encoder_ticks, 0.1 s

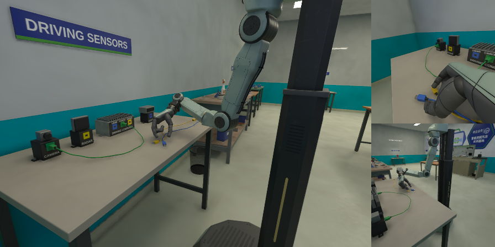R joints 8 10 97 56 -109 -26, 467 136 43, -52 41 -74, 62 78 0, 27, tips 20 24 148, 20 88 150, 8 52 90, -13 48 79. Torso joints 637. Base. Camera -163 783 351, 58 -77 -26, -80 -60 3
2142,2165,3149,2689,808,1748,27,20,24,148,20,88,150,8,52,90,-13,48,79,637,0,0,2048

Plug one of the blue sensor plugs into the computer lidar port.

2137,2156,3155,2687,810,1742,22,20,28,148,20,85,150,8,52,90,-13,48,80,637,0,0,2048
